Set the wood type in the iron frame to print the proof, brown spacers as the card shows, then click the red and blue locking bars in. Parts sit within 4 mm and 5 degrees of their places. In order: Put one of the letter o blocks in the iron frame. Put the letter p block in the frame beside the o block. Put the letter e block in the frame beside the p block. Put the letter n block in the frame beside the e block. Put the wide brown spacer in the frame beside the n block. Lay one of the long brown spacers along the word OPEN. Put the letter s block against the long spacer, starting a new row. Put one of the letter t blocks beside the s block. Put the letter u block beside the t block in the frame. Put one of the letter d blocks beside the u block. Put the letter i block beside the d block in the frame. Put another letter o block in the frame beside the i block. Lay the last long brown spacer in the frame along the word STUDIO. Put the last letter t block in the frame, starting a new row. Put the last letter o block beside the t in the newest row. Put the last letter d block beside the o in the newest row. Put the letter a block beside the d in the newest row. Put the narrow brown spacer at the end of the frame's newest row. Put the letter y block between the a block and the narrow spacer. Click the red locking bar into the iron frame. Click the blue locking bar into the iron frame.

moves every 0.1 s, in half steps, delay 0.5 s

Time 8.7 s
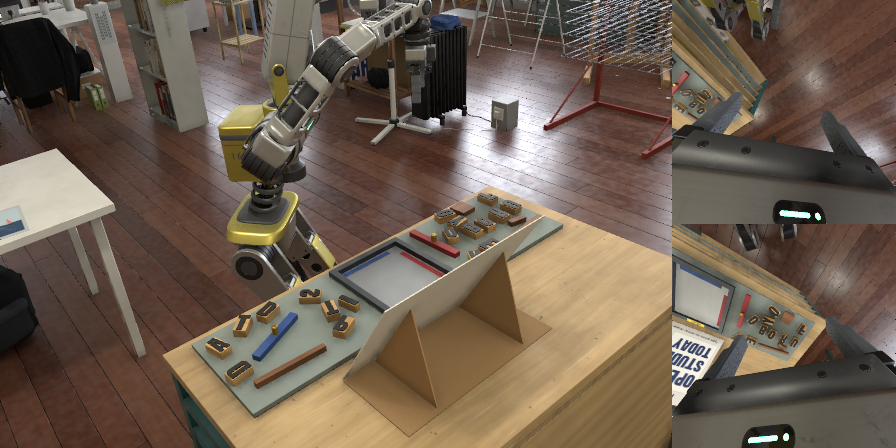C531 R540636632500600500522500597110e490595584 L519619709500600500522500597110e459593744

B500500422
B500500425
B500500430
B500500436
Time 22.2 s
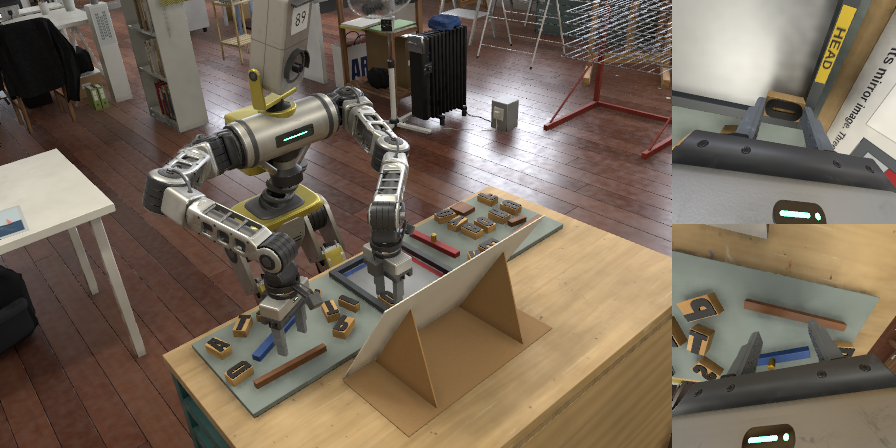C531 R457709488500600500452500412064e400637528 L509716526499600500561501420050e518661598

L501502499499500499503
L500494500
L499482501
L500470500
L501464501
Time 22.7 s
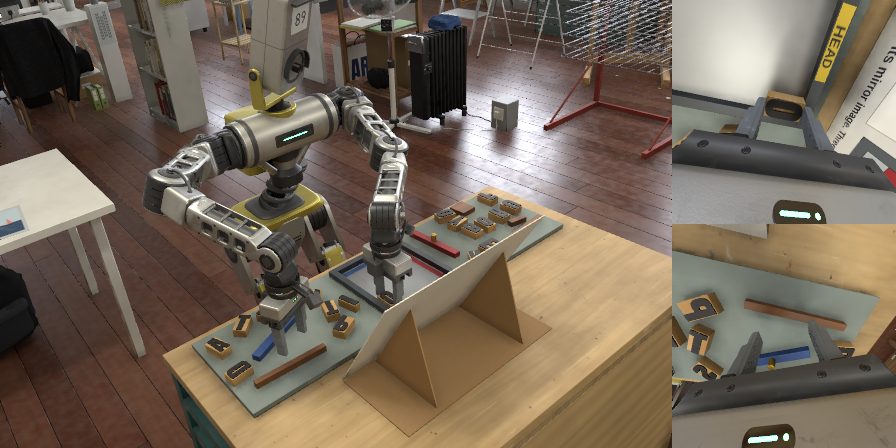C531 R457709488500600500452500412064e400637528 L509716526499600500560501420050e517660598

R507500507 L515470511e526480507
R522500517 L537484528
R550500537 L565496547
R578500559 L590502567
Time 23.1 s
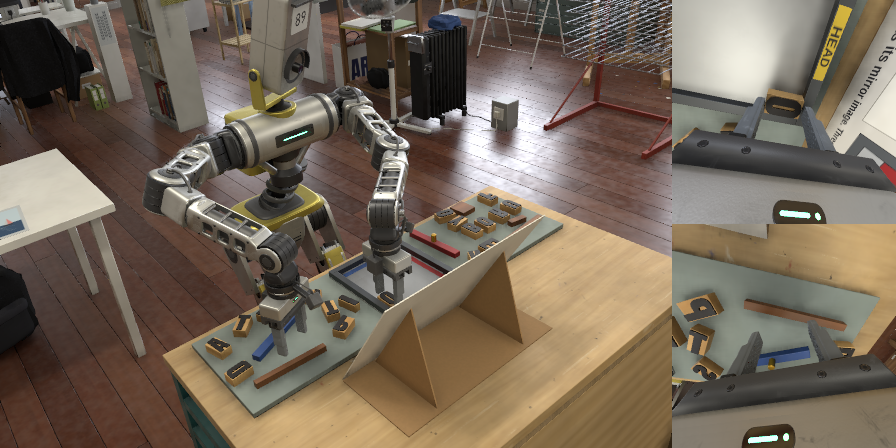C531 R457709488500600500452500412064e400637528 L509714526500600500560500420053e518660598

R592500571 L608500578501498501500
R592498571 L614500583
R571500555 L611500583e583500585
R543500533 L611500583
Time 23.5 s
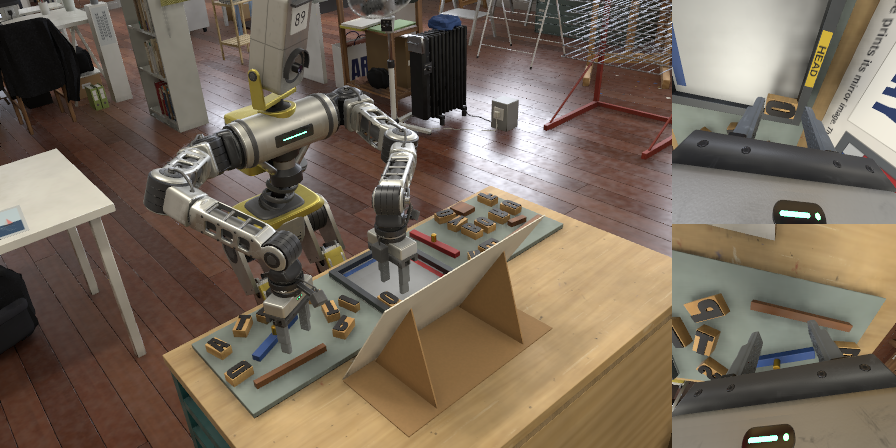C531 R461709491500600500452500412064e400637528 L514709530500600500560500420053e525657600

R518500513 L612498581
R504500504 L612500581
L608500578
L597500571
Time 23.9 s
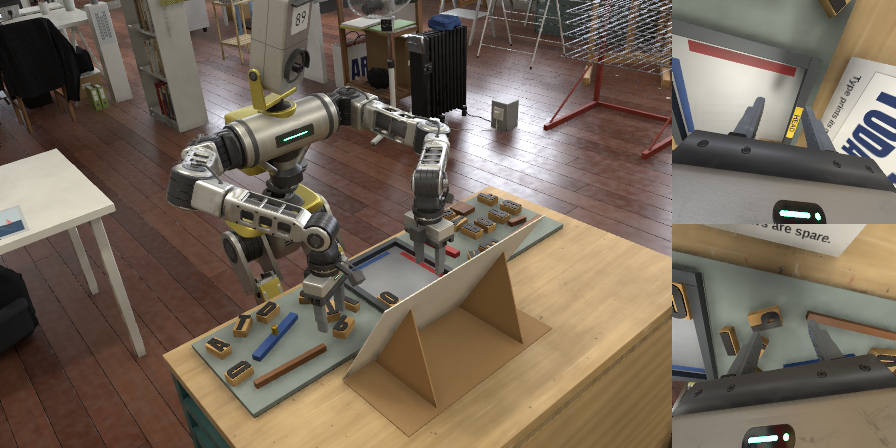C531 R479709505500600500453500412064e412636528 L537709547500600500561500421053e546660615

L574500555
L543500533
L519500514
hold
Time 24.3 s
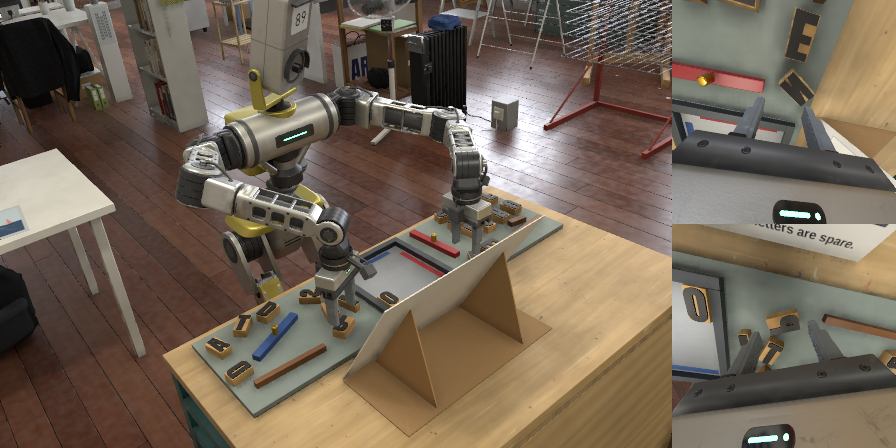C531 R483709508500600500452500412064e417636529 L562709564500600500561500421053e560660634

hold
hold
R499508501500498500500 L500500500500500500490
R497518503500496500500
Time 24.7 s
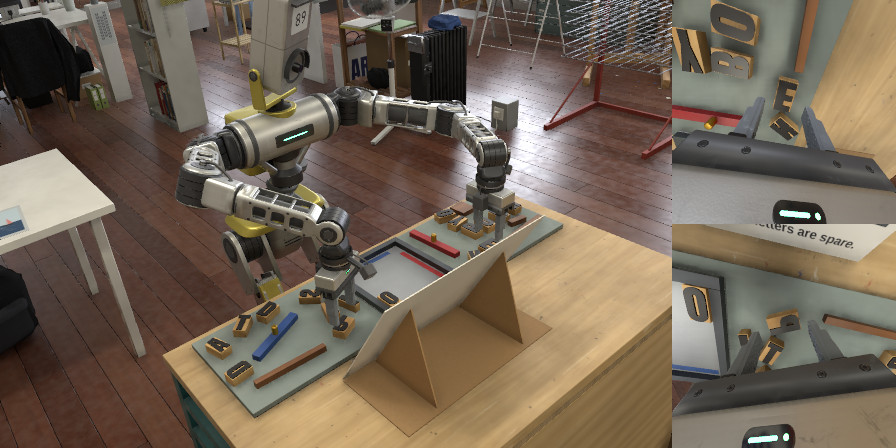C531 R483709508500600500452500412064e417636529 L575709574499600500561500421053e564660645

R497532503
R499538501
R500532500
R501518499
hold
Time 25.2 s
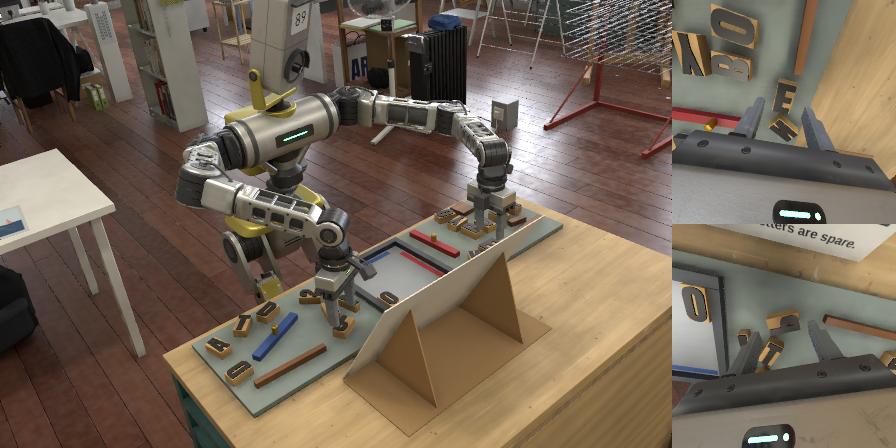C531 R483710508500600500453500412064e417636529 L575709574500600500561500421043e564660645

R500502500
hold
hold
R500500500500500500479
